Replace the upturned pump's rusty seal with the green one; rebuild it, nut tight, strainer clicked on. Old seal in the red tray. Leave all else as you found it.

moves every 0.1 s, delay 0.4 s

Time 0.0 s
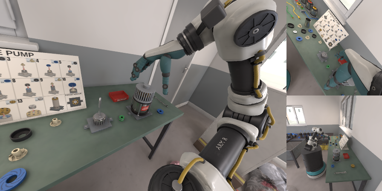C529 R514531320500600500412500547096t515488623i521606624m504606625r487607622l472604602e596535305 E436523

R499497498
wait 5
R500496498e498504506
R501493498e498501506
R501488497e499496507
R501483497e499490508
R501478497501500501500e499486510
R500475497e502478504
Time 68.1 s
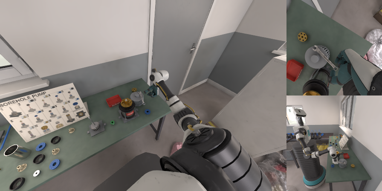C546 R508643390423561480551577538015t517526607i517568607m506543574r490540566l479539559e556612312 E465545

R498496498502499497500t500503499i500498499m500500499r500500499l500500499
Rt500497502i499507503m500500501r500500501l500500501
R500498499
Rt500496502i499505502r500500501
Rl501500500
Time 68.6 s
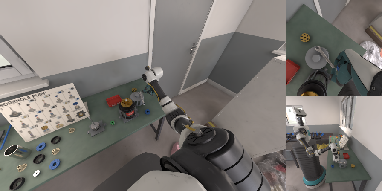C546 R506640390436574480559564548000t518536603i519555603m506544572r490540564l478539558e545614313 E465545

hold
B502503505
B507510519
B512519537
B516526549
B517527551
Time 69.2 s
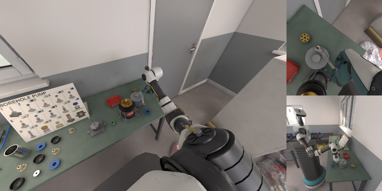C546 R506640390436574480560564548010t517529606i518565608m506543574r490540566l479539560e545614313 E465545

B515523542
B508513524
hold
R510497498500500501500
R505498499
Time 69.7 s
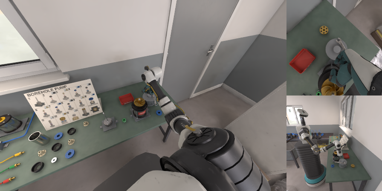C546 R505640390436574480559564549010t518529606i518565608m506543574r490540566l479539560e544615313 E465545

hold
hold
hold
hold
hold
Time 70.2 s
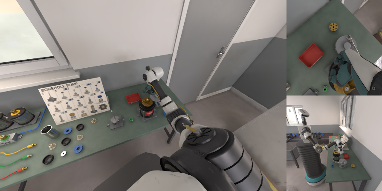C546 R507640390436574480559564548010t517529606i518565608m506543574r490540566l479539560e545614313 E465545

hold
hold
R499498499503498499500
R497499499506497497500
R497499498509495495500
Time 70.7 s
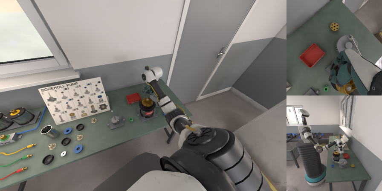C546 R506640390436574480559564548010t517529606i518565608m506543574r490540566l479539560e545614313 E465545

R497498498511493493500
R498496496512492491500
R498495494513491488500
R499493489512491486500
R499490486511492486500
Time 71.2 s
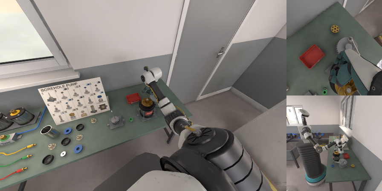C546 R506641391440578483560558555010t517529606i518565608m506543574r490540566l479539560e544616311 E465545

R501488481510493486500
R503487478511493487500
R504486474512493487500
R505484471512494487500
R506483469510496486500
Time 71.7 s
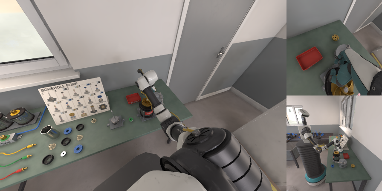C546 R506639388459591492559533573010t517529606i518565608m506543574r490540566l479539560e538622305 E465545

R508484470507497485500
R506488477501499486500
R504494487495501489500
R501496495493501493500
R500498498494501495500
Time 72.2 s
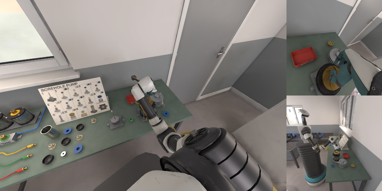C546 R509632376482598507555504583010t517529606i518565608m506543574r490540566l479539560e532630292 E465545

R500498499496501497500
hold
R499498499499500500500
hold
hold
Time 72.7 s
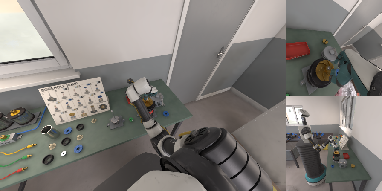C546 R512629369499600502555499583010t517529606i518565608m506543574r490540566l479539560e525630290 E465545

hold
R499507499
R499515499
R499519499
R499517499
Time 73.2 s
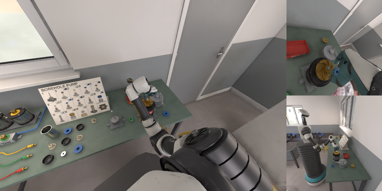C546 R512629369500600500556500583010t517529606i518565608m506543574r490540566l479539560e524630291 E465545

R499512499
R499506499
R499502499
hold
hold
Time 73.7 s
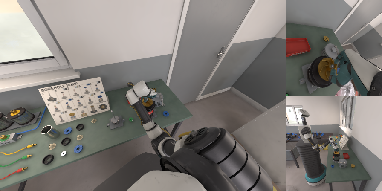C546 R512637369500600500556500583010t517529606i518565608m506543574r490540566l479539560e526631288 E465545

Rt500505500i501495500
hold
Ri500495500
Rt500502500i499500500
hold
Rt500501500
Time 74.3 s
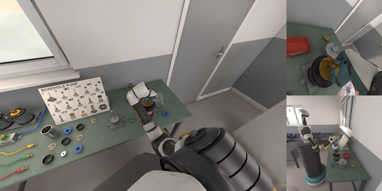C546 R511639369500600500556500583007t518531606i518563608m506543574r490540566l479539560e526632287 E465545

Rt500502500
Rt500503500
hold
Rt500501498i500496498
Rt501508495i502490495m500500497r500500498l500500498
Rt502514491i503484491r500500497
Rt502516490i503483490m500500497r500500497l501500497
Rt502517490m500500497r500500497
Ri499483489m500500497r500500497l501501497
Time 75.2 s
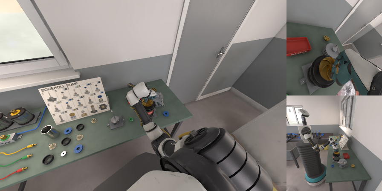C546 R511638369500600500556500583001t517536606i518562608m506544574r490540566l479539560e526632287 E465545

Rt503517489m500500497r500500497
Ri501482489m500500497r500500497l500500498
Rm500500497r500501497l500500498
R500499499500490500500
R501499500500470500500m500500497r500501498l500501498
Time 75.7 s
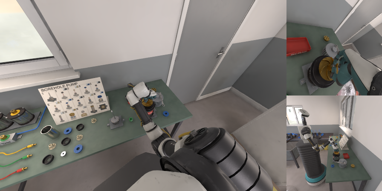C546 R511638369500600500556500583000t517537606i521560608m506544569r490540562l479539556e526632287 E465545

R501499501500454500500
R500499501501448500500
R499499500501447500500i504483489m500501499r499501499l500501499
R499499500500447500500
R498499500500447500500
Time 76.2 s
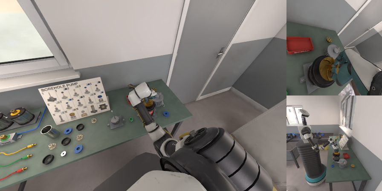C546 R512638370500600500541500591000t518537606i518560608m506544565r490541558l479540553e532632286 E465545

R498499499499447500500r500501499
R497499498499448501500
R497499498499450501500
R497499497500451501500
R497499497500451501500
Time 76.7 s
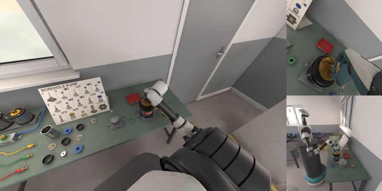C546 R511638370501600500453500588001t518537606i518560608m506545563r490542557l478541551e570621292 E465545

R497499497500449501500t502511494i503488493
R497499496500448501500t501503499i501497499
R497499495500460500500t500498500i499501500
R499499496500497500500t501496501i499504500
R501500497500533500500t501496500i499505500
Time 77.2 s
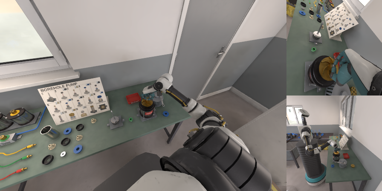C546 R511638371501600500402501521001t518537606i518560608m506545563r490543556l478541551e579605304 E465545

R503499497500550500500
R501498498500550500500m500500502r500499501l500499501
R500498499500548500500t500499500m500499503r500499502
R498499499501547500500t500499500m500499505r500497503l501498503
R498499499501547500500t500499500m500499504r500498503
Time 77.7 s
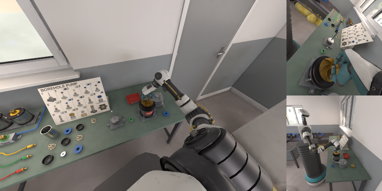C546 R511639370501600500400501492006t518533607i518563608m506545563r490543556l478541551e573607308 E465545

R499499499500549500500m500500504r500500502l501499502
R500499499500551500500t500499500m500500504r500500502l500500502
R500499499500552500500m500500504r500500502l500500502
R499499498500552499500m500500503r500500502
R498499497499554499500t500505500i501495500m500500503r500500505l501500504
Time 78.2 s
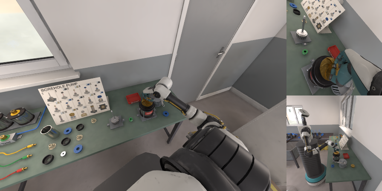C546 R511638370500600500428500569009t518531606i518565608m506543568r490540559l479539554e580611296 E465545

R498500497499557499500
R497499497499546499500i501495500
R498499498499525498500i500495500l500500501
Ri500499499
Rt500501500
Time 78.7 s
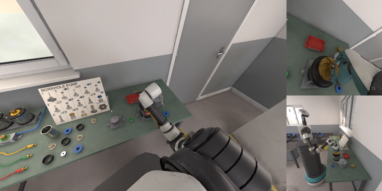C546 R512638370499600501520500598006t518532606i518562608m506543574r490540564l479539558e536633286 E465545

Rt500501498i501495497m500500499
R499499498500500500500t501508495i502488494m500500497r500501498l500500498
Rt502515491i503482490r500500497l501500497
R499499498500487500500t502516491i504481489m500500497r500500497
R499499499500465500500m500500497r500500497l501501497
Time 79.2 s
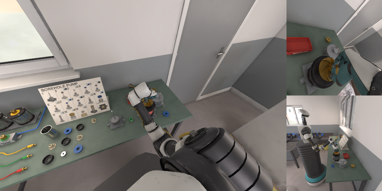C546 R512638369500600500550500587002t518535606i518560608m506543575r490540566l479539560e528632286 E465545

R499499500500449500500t501517490i504481488m500500497r500500497
R499500500500446500500m500500497r500500497l500500498
R498500499500446500500m500500497r500500497l500500498
R498500498499447500500
R497500497499448500500m500500497r500501497l500501498
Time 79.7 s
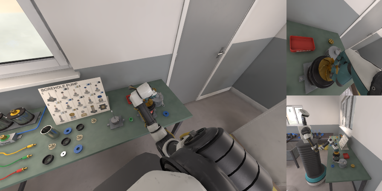C546 R512638370500600500531500595000t518536606i518559608m506543570r490540562l479539556e535633286 E465545

R497500497499449501500
R497500496499450501500
R498500496499452501500m500501498r499501499l500501499
R498500496500452500500
R498500496500452500500t502513492i504484490r500501499
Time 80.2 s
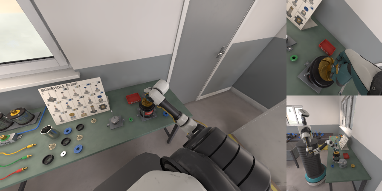C546 R511638371501600501444500583000t518536606i518559609m506543566r490540558l479540553e574617293 E465545

R498500495500448500500t500505497i501493497m500500501r501500500
R498500495499447501500t500499500i500501500m500499501l500499501
R499500496499477501500t501497501i500503500m500499501
R500499497500520500500t501495502i499505500
R503499497500545499500t500494502i499506499m500500504r500498503l501499502
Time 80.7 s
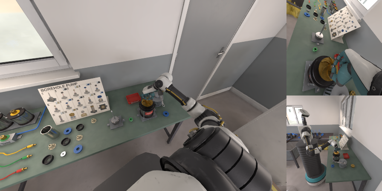C546 R511638371501600501400501505001t517536606i518559609m506544563r490542556l478541551e573607307 E465545

R502498497500550500500t500496500m500500506r499499506l501498503
R500498498501548501500t500499499m500500506l501499505
R498499499501547501500i500499500m500500506r500499503
R498499499500547501500i500499500r500500502l500500503
R498499499500549500500r500500502
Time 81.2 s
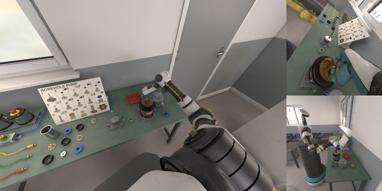C546 R511638370501600500400501503008t518531607i518563608m506543565r491541557l478540553e576606306 E465545

R499499498500551500500r500500502l500500502
R500499498500552500500m500500501r500500502
R500499498500552499500
R499499498499553499500t500504500i501495500
R498500498498555499500
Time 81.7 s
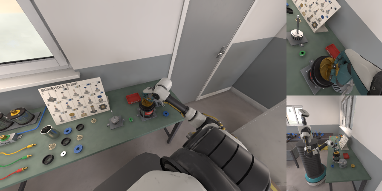C546 R511638370500600500435500576010t518529606i517565608m507543573r490540564l479539558e578613295 E465545

R497500497499553499500t500504500i501495500
R497499497499534498500i500495500
Ri500499500
R499499498499502499500t500502500
Rt500503500i500500499
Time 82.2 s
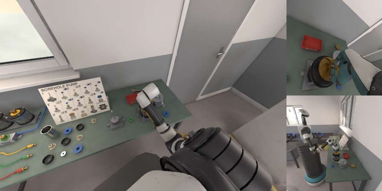C546 R512638370499600501521500598005t518532606i518561608m507543574r490540566l479539560e540632286 E465545

R499499498t500502498i501494497
R499499499500486500500t501508495i502487493m500500497r500501498l500500498
R500500500500463500500t502514491i504481489r500500497l501500497
R500499500500448500500t502516491i504481488m500500497r500500497
R500499500500445500500m500500497r500500497l501501497
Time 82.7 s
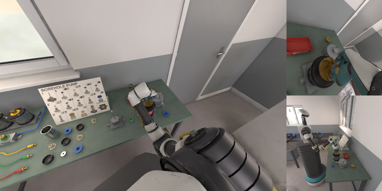C546 R511638369500600500549500587001t518536606i518561608m507543574r490540566l479539560e528632286 E465545

R499499500500446500500i504481488m500500497r500500497
R498499499500448500500m500500497r500500497l500500498
R498500498499448500500t501516490m500500497r500500497l500500498
R497500498499449501500
R498500497499451501500m500500497r500501498l500501498
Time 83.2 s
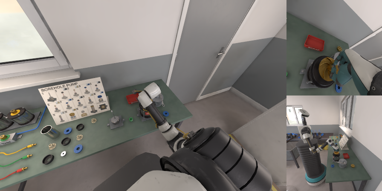C546 R512638371500600501483500599000t518536605i518559608m507543570r490540562l479540556e560627289 E465545

R498500497500452501500
R498500497500452500500
R498500497500451500500t501512493i503485491m500501499r500501499
R498500496500448500500t500504498i501494498m500501500r499500500
R498500496499449500500t500499500i500501500m500500501r500499500
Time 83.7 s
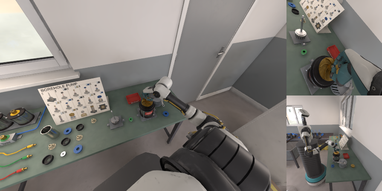C546 R511638371500600500413500550000t518536605i518560609m507543565r491541558l479540553e582605301 E465545

R499500496499482500500t500497501i499503500
R500499497500523500500t501495501i500505500
R503499498500547500500i499505500
R502498498500550501500
R500498498500549501500t500500499
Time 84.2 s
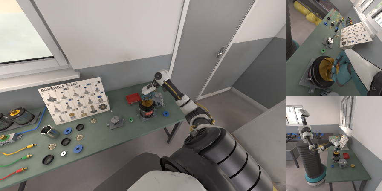C546 R510638370500600500404500470002t517535605i518560609m507544565r490540558l479541552e566608311 E465545

R498498499500548500500i500501500
R498499499500548500500
R498499499500548500500m500500502r500500502l500500502
R500499498500551500500t500499501m500500505r500499503l501498503
R500499499500552499500i500499499m500500506r499501504l500499505
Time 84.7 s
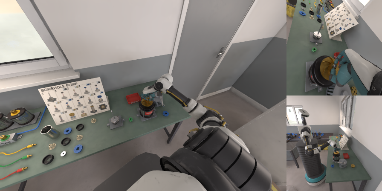C546 R511638370500600500411500545009t518531606i517565609m507544565r491540558l479541552e582606300 E465545

R499499499500552499500t500499501m500500506r500500504
R498500498499553499500t500504501i501495500m500500504r500500505l500500504
R498500497499556499500r500500504
R498500497499545499500t500504500i501495500
R498499498499504498500i501495500
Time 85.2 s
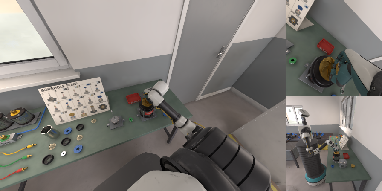C546 R511638370499600500468499595009t518530606i517565608m507543570r490540561l479539555e564624290 E465545

R500499500500465498500i500499500
R501499500500447499500t500499500i500498499
R500499499500446500500t500506496i501492495m500500499r500500499l500500499
R498498499500447500500t501513491i503486491m500500497r500500497l501500497
R497498498499447501500t502517490i504483489
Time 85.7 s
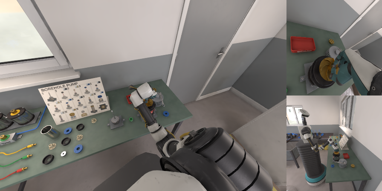C546 R512638370499600500535500594002t518535607i519560609m507543574r490540566l479539559e534633286 E465545

R495498498499448501500t502515491m500500497r500500497l501501497
R495497497499450501500t502516491i504482489m500500497r500500497l501500498
R495497496500451501500m500500497r500500497l500500498
R495498496500451501500t502515491m500500497r500500497l500500498
R496498495500452501500t502514491i504482489
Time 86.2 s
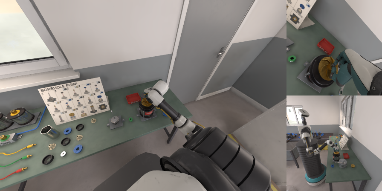C546 R511639370501600500441500581000t518537605i518559607m507543571r490540563l479539557e577613295 E465545

R496498495499449501500t501507496i502491495r500500499
R497498494499445501500t501500500i500499500m500500502r500500502l500500501
R498498494t501498500i500502500m500500502
R500498495500506501500t501496501i499504500r500500501
R502499496500539501500t501497499i499504499
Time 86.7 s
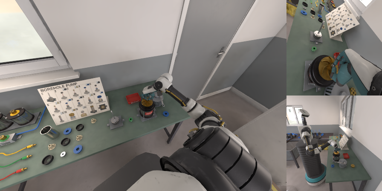C546 R511639371501600500402501519000t517537605i518559608m507544567r491540559l479540554e578606304 E465545

R502498496500550501500
R501498498500549501500
R498498499500547501500
R498499499500547500500
R498499499500548500500
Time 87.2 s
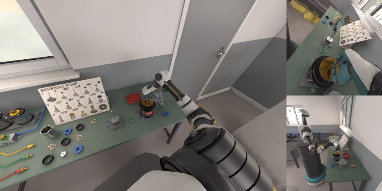C546 R511639370501600500400501497006t517532606i518563608m507543569r491540561l479540555e575606307 E465545

R499499499501550500500t500499501m500500501r500500501l501500501
R500499498501552499500m500500503r500500502l500500502
R500499498500552499500t500499501i500501500m500500504l500499502
R499499498499552499500t500502501i500497500m499500504r499500504l500499504
R499500498499555499500t500504500i500495500
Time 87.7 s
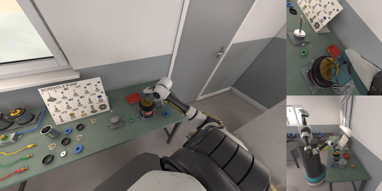C546 R511638370499600500438500578007t517532605i518564607m507543569r491540561l479540555e574617293 E465545

R498500498499556499500t500504500
R497499497499540499500t500503500i500495500
R498499498499518499500t500499500i500499500
R500499499499504499500t501503498i501494497r500501499l500501499
Rt502510494i503488492m500500497r500501497l501501498
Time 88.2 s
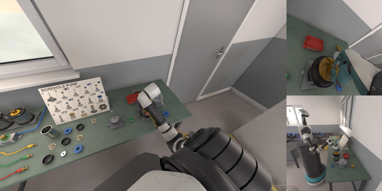C546 R512638370499600501516500599005t517532606i518562608m506543573r490540565l479539559e542632286 E465545

Rt503517490i504483489r500500497l501500497
Rt502516491i503484490m500500497r500500497l501500497
Ri503483490m500500497r500500497
R498499499t502512494i502487493m500500497r500500497l500500498
Rt502507496i502491495m500500497r500500497l500500498
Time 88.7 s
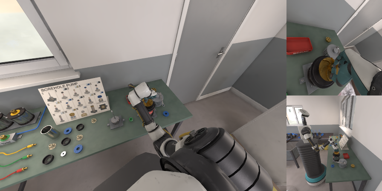C546 R512638370500600500550500587001t517535605i519559607m506543572r490541564l479540558e528632286 E465545

Rt502509495i502489494m500500497l500501498
Rt502511494i502487493m500500497r500501497l500501498
Rt502513493i503486492m500500497l500501498
Rt503515491i504484490m500501498l500501498
R498499499500491500500t503517490i504483489r500501499
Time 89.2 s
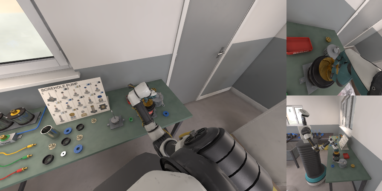C546 R511638370500600500550500587001t517535606i518559608m506543568r490540560l479539555e528632286 E465545

R498499500500470500500m500501499l500501499
R498499500500452500500r500502499
R498499501500446500500
R498499500500446500500
R497499499500448500500
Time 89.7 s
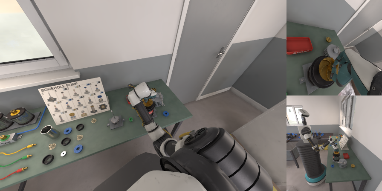C546 R511638370500600500546500589001t517535606i518559608m506544564r490541557l478541552e529632286 E465545

R497500499500448501500
R497500498500449501500
R497500498500449501500
R496500498500451500500
R497500498500452500500
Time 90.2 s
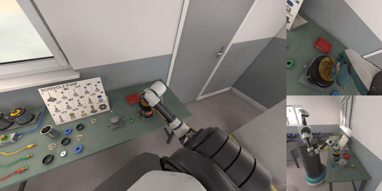C546 R511638371501600500461500592001t517536606i518559608m506545563r490543556l478542551e565624291 E465545

R497500497500452500500t503514492i503485491
R497500497499449500500t501506497i501493497
R497500497499447500500t500499500i500501500
R498499497500474501500t500497500i499503500
R499499497500517500500t500495500i499505500
